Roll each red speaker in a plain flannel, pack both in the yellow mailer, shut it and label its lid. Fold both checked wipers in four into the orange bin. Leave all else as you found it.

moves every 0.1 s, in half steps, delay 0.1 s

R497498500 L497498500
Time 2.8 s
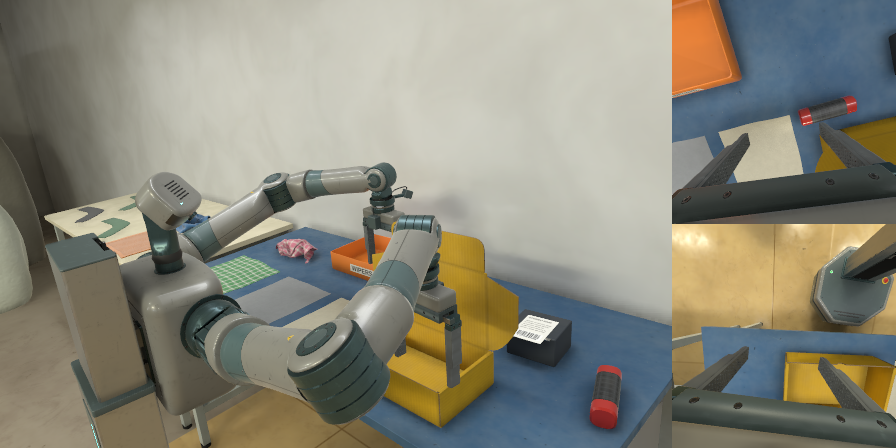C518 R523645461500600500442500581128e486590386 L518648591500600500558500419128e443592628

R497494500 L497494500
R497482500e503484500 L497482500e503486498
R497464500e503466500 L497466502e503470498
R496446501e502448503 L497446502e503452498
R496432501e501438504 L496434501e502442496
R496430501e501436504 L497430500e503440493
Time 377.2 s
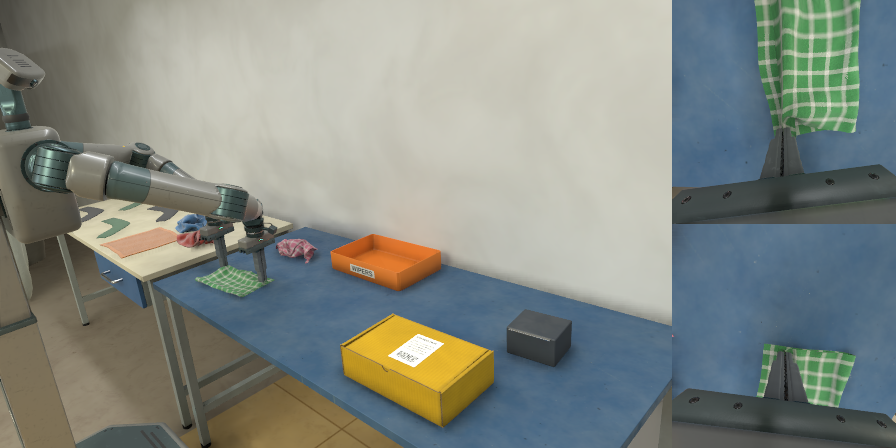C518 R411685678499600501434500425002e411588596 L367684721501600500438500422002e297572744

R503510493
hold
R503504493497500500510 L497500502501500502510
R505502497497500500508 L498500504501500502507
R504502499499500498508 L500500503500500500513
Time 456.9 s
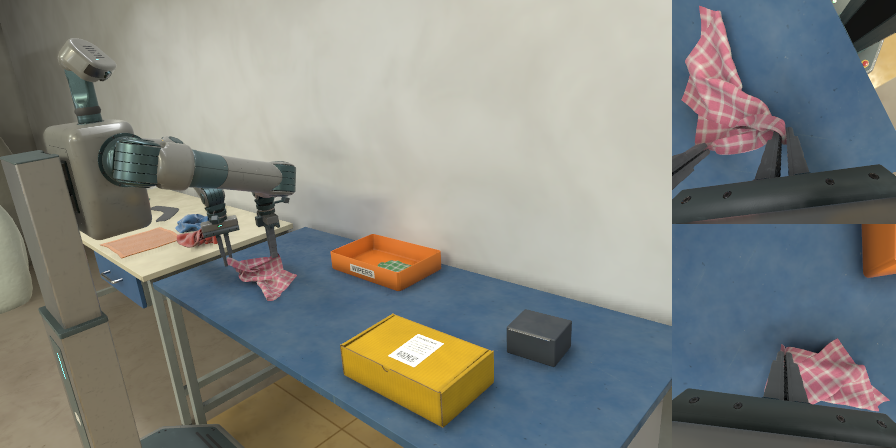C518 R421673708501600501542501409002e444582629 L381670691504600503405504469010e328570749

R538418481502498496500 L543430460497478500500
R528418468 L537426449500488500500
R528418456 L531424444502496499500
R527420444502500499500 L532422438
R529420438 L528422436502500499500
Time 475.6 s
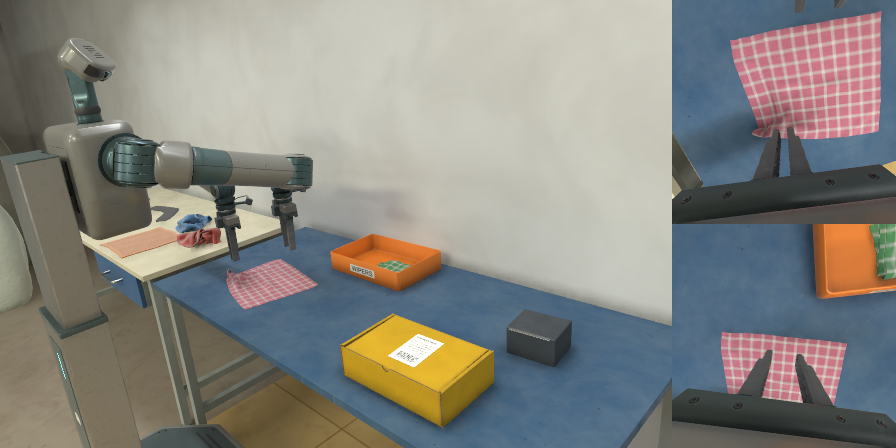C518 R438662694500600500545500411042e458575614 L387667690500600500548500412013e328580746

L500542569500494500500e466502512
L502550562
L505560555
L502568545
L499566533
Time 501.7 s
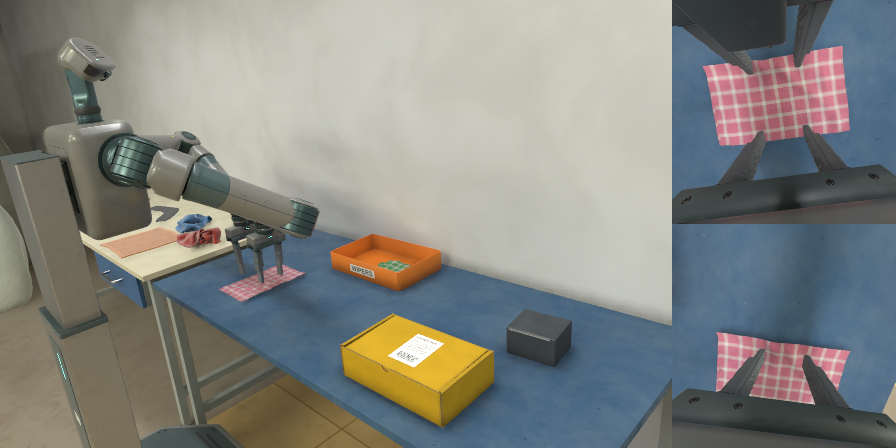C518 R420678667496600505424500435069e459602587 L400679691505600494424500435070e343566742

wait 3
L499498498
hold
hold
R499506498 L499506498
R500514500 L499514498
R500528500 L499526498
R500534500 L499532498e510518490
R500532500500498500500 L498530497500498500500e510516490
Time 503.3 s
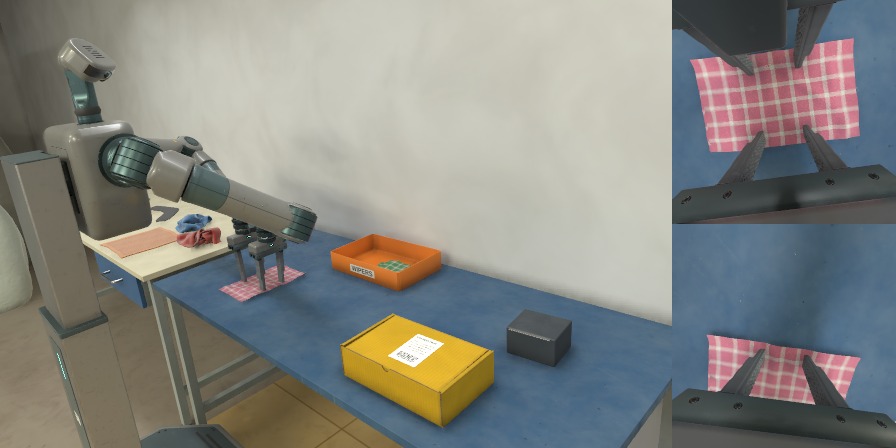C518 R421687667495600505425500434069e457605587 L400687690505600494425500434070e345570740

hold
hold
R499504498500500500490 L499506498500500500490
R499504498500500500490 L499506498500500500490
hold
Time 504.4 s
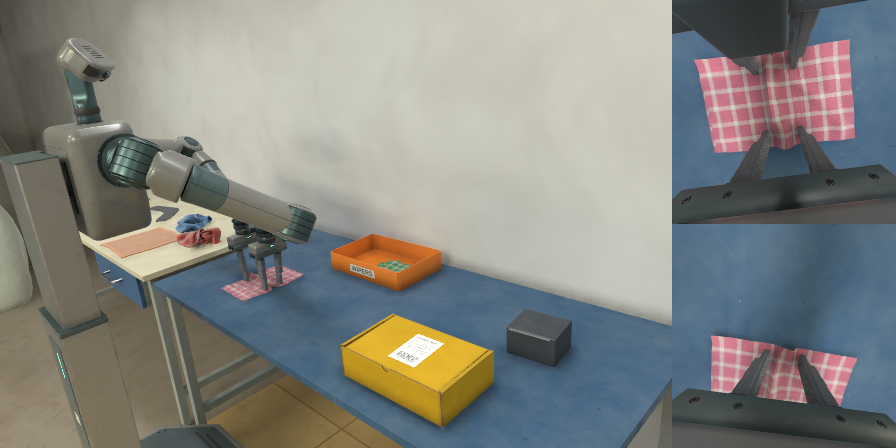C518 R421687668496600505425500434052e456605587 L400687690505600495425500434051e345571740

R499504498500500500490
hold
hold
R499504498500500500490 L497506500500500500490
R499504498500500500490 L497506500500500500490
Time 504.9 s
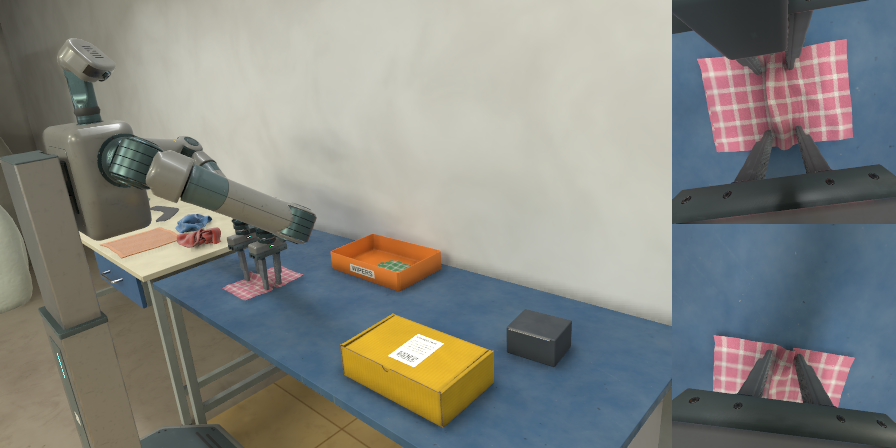C518 R421687668496600505425500434033e456605587 L400687690505600495425500434034e345571740

hold
hold
R499504498500500500492 L497506500500500500490
L497504500500500500490
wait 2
R499504498500500500490 L497506500500500500491
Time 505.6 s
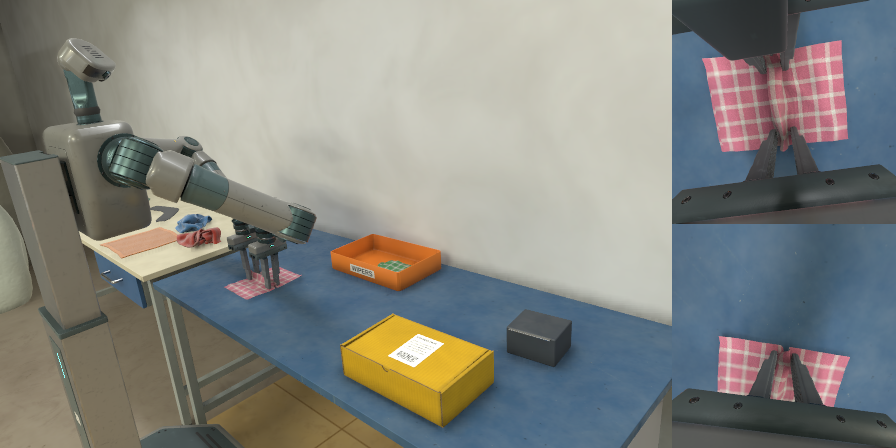C518 R421687668496600505425500434026e456605587 L400687690505600495425500434025e345571740

R499504498500500500490
hold
hold
R498504497500502500492 L497506500500500500492
hold
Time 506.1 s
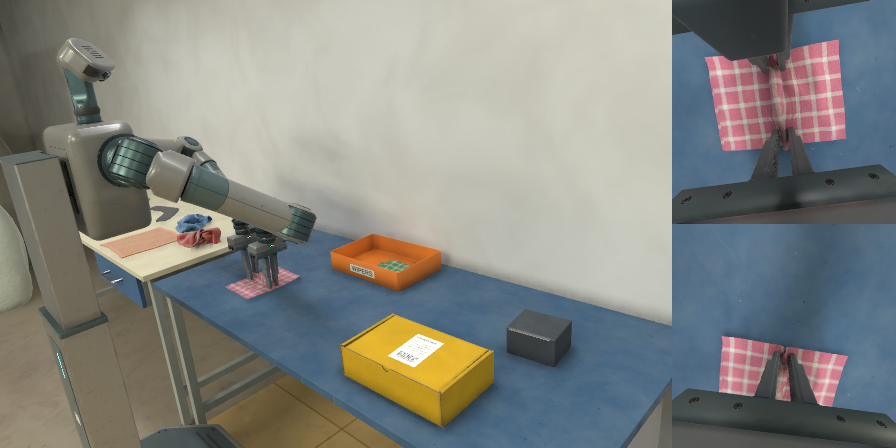C518 R421687668496600505425500434016e456605587 L400687690505600495425500434017e345571740

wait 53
R499502498 L497504500
L497502500
R499500498 L497500500
R499498498 L497498500
L497498500499500498495
hold
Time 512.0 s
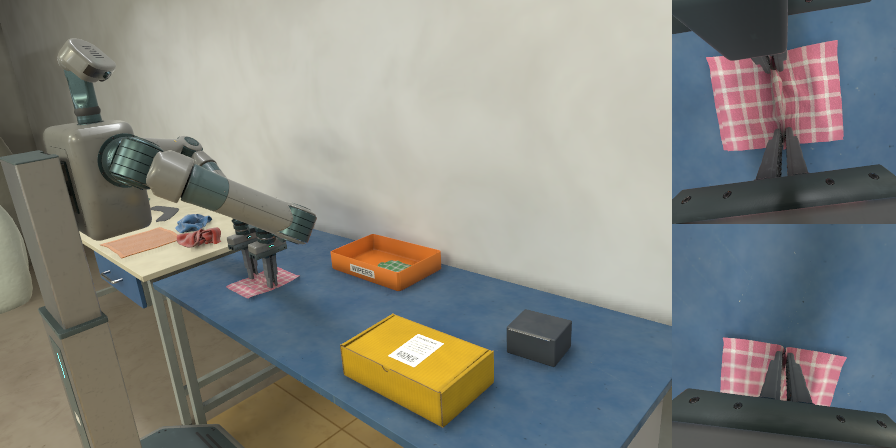C518 R421687668496600505425500434008e456605587 L400687690505600495425500434008e345570740

R499498498500500500495
L496500498500500500500
hold
L499500498
hold
hold
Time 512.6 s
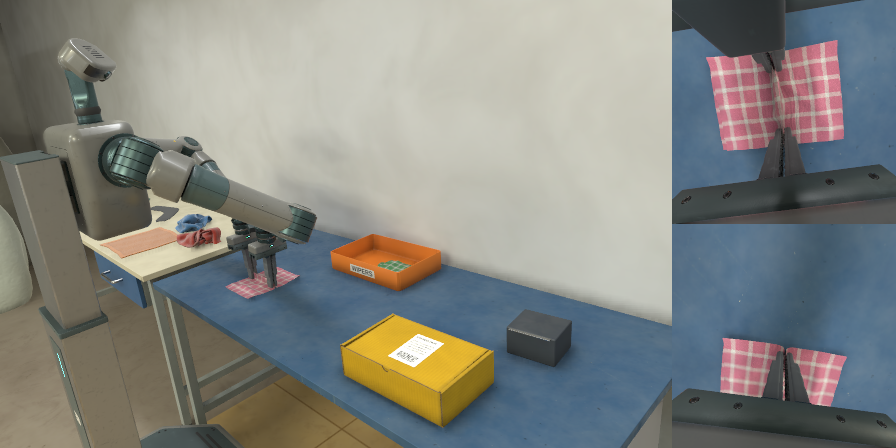C518 R421687668496600505425500434004e456605587 L400686690505600494425500434004e345571740

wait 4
R500500497
hold
hold
R500484497 L499486498
R502468499 L499472498
R503446500502500499500 L501450502
R501434502 L501436502502500499500
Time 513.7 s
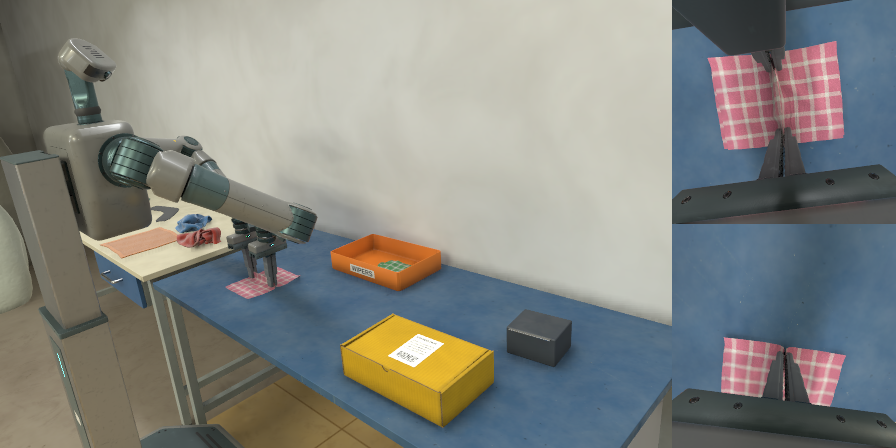C518 R421685667496600505425500434004e457605587 L400685690505600494425500434004e345570741

R502426503 L503426505
R506424505500500497500e520458510 L505424504503500498500
R509426509502500496500 L511424509
R514426510504500495500 L514426510504500495500
R518426514504500495500 L518426514504502495500e497446507
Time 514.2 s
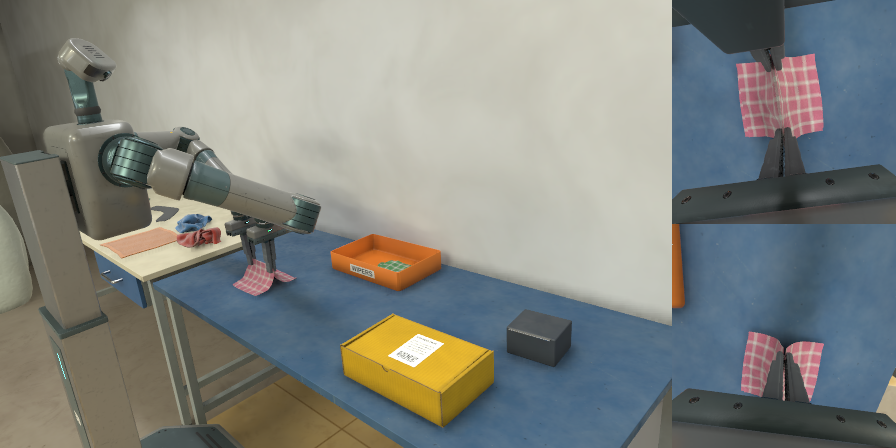C518 R422671668497600506425502434004e461598588 L402671691506600496425502434004e343560743

R523424518505500494500 L523424518505502494500e497442507
R529426524505500494500e516458513 L531424522505502494500
R535426524507500493500 L533428526507500493500
R540428528507500493500 L540430528509500491500
R541436530507502490500 L542436531509500491500
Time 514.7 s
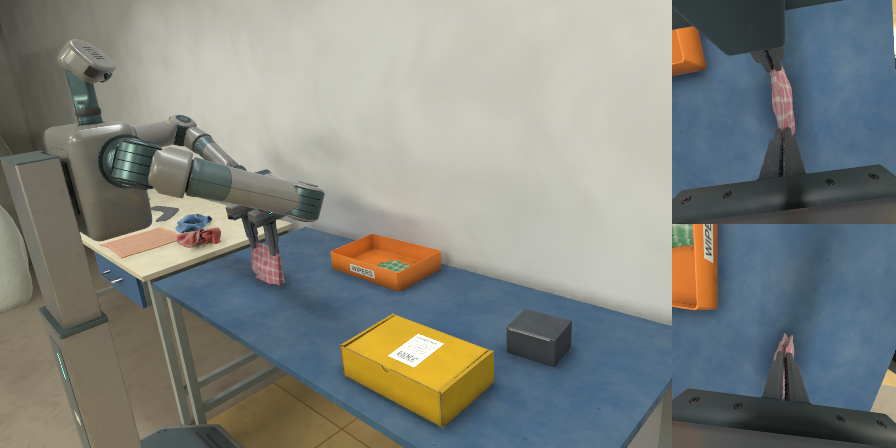C518 R427657672501599510425507435004e464590590 L407657695510599499425507435004e343549744

R542442531507502490500 L543442533509500491500
R543448533507500490500 L543448533507500490500
R544454535507500490500 L543454533507500490500
R546458534509500491500 L546458536507500490500
R547462535509500491500 L548462537509500491500
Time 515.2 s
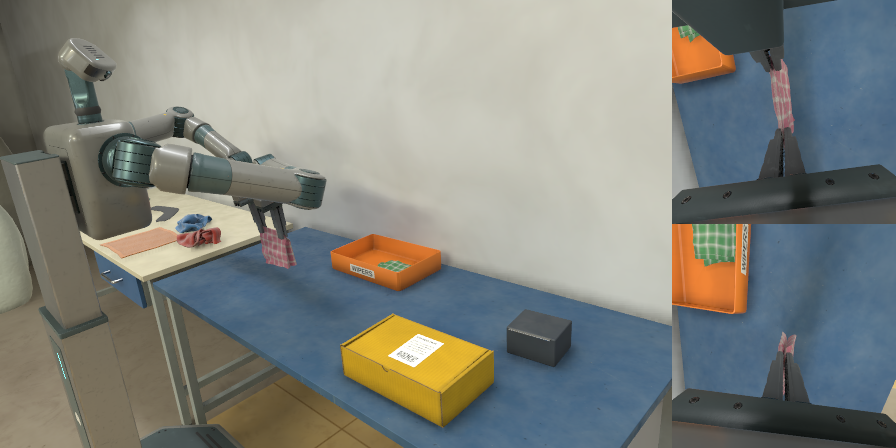C518 R436645679507599515425515435004e466582592 L415646702516599504425515435004e342542744

R551464537509500491500 L549466538509500491500
R553468541507500490500 L553468541509500491500
R557470543507500490500 L557470543507500490500e511486492
R560472546507500490500 L560472546507500490500
R562476546507500490500 L562474546507500490500
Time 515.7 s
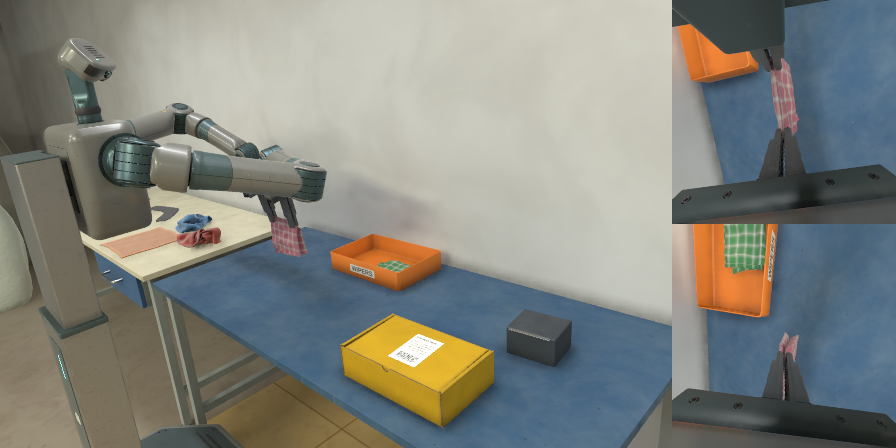C518 R446639687513597520426523436004e467578594 L426639711522597510426523436004e343539743

R561480545507500493500 L559480544507500493500
R556484541507500493500 L556484541507500493500
R544488535505500494500 L544490535505500494500
R534492527505500494500 L534492527505500494500
R522494517 L522496517
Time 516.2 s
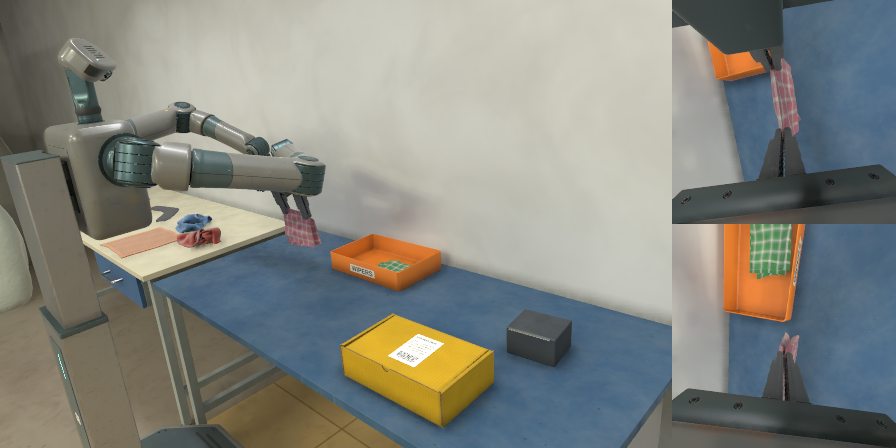C518 R458635697517595524428529437004e466575598 L437635720526595514428529437004e347538741

L510496507
R503498500
hold
hold
hold
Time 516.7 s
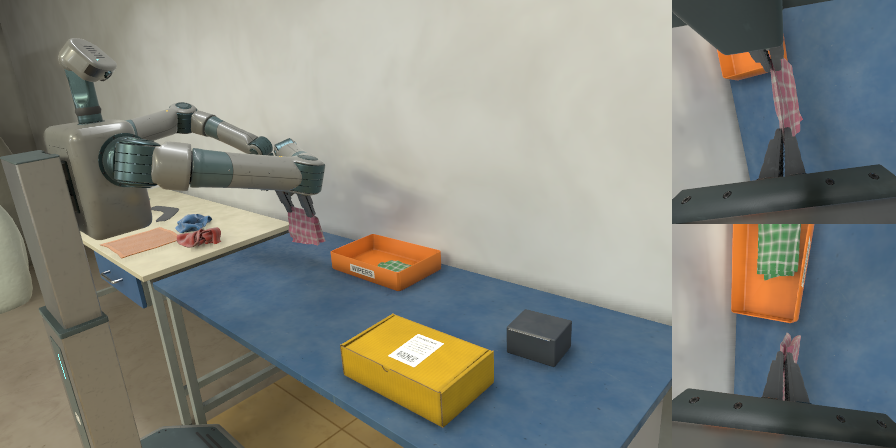C518 R461635699519595526428531438004e466575599 L440635722528595515428531438004e348539741

hold
hold
B500497500
B500488500
B500474500
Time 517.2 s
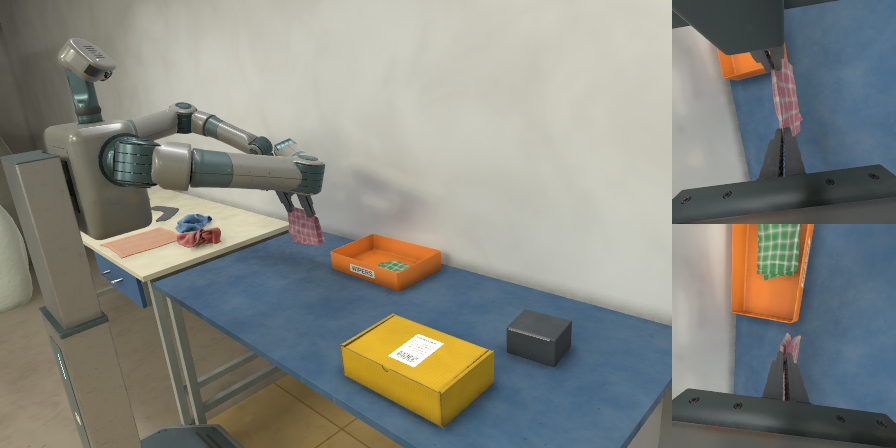C518 R461635699519595526428531438004e466575598 L440635722528595515428531438004e348539741

B500459499
B500447499
B500440499
B500436499
B499436499
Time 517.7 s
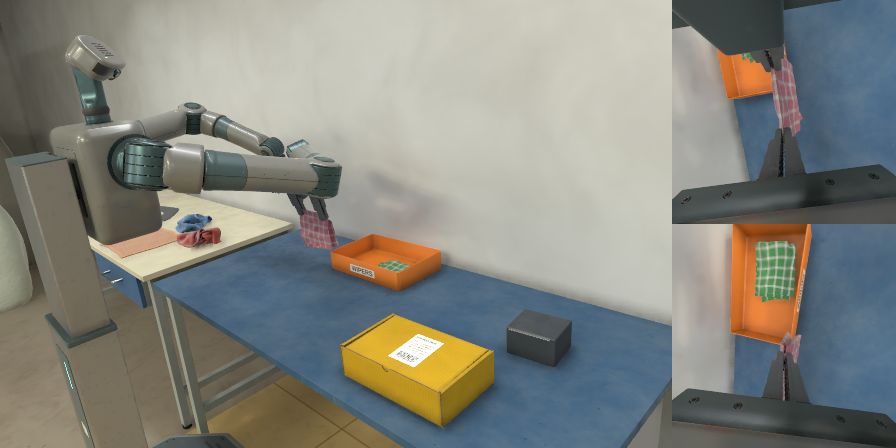C518 R475635682519595526428531438004e480575581 L455635705528595515428531438004e362539724

B499440499
B500448499
B500458499
B500471499
B500486499
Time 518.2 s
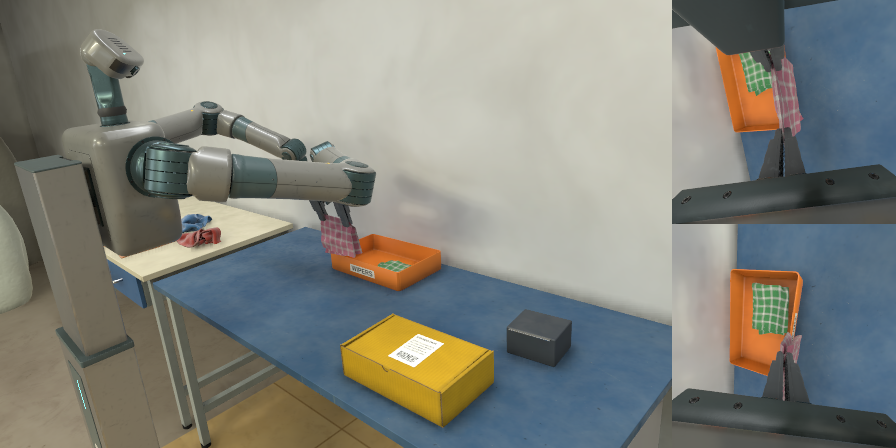C518 R494635659519595526428531438004e499575559 L474635683528595515428531438004e381539702

hold
hold
hold
hold
hold
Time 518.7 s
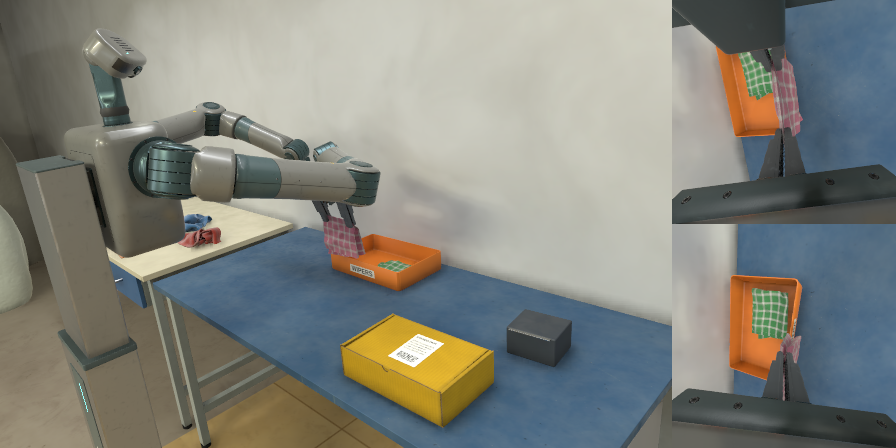C518 R496635658519595525428531438004e501575557 L475635681528595515428531438004e383539700

L501498494500500500500
hold
hold
hold
hold
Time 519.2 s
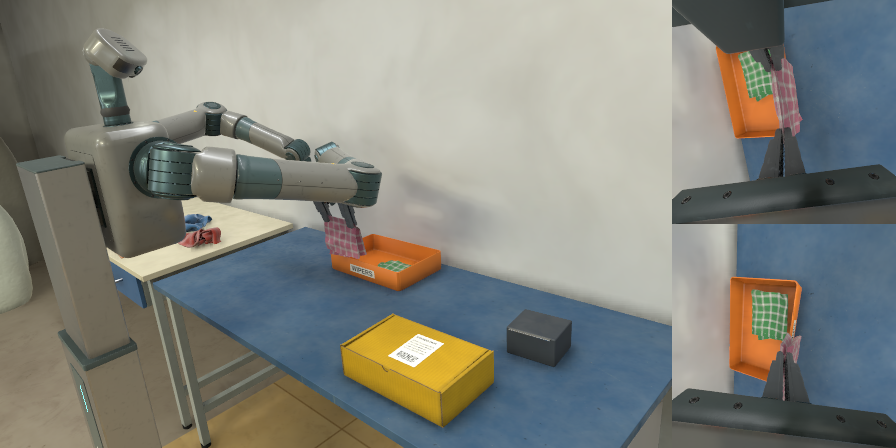C518 R497635657519595526428531439004e501575556 L476635680528595515428531438004e384539700

hold
hold
R510498510503500498500 L511498509503500498500
R523498523504500495500 L525496521505500497500
R541500540506500491500 L542498539509500491500
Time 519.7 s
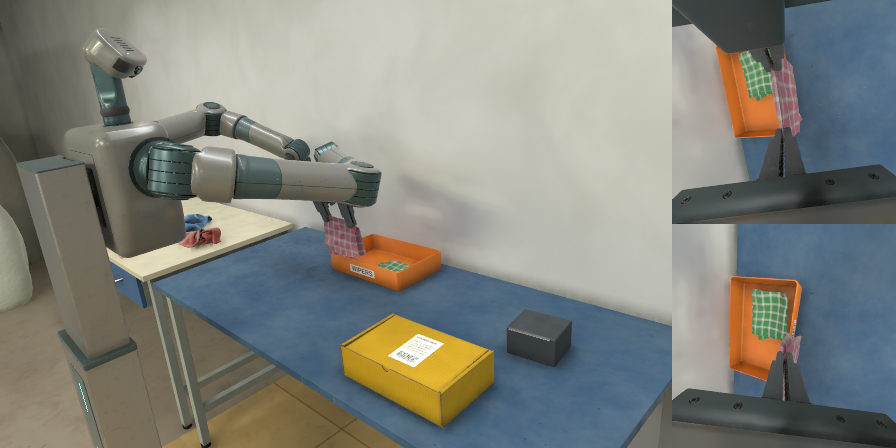C518 R497635657519595526428531439004e501575557 L476635681528595515428531438004e384539700

R554500552509500489500 L555498549509500489500
R561500558511500487500 L561500558511500485500
R565500560512500486500 L565500560511500485500e526522484
R563500558512500486500 L563502558512500486500
R563502558511500485500 L563502558512500486500
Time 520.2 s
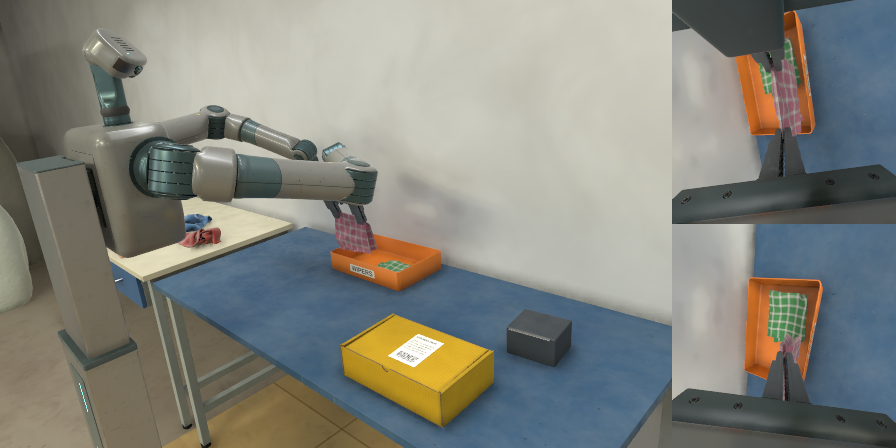C518 R507635667525592531430539440004e499575562 L487635691535592520430539440004e387542698

R562504556511500485500 L561502558511500487500
R559504556512500486500 L559504556511500487500
R558506554511500487500 L558506554511500487500
R557506553511500487500 L558506554511500487500e530534474
R559510551511500487500 L559508551510500486500e534536471
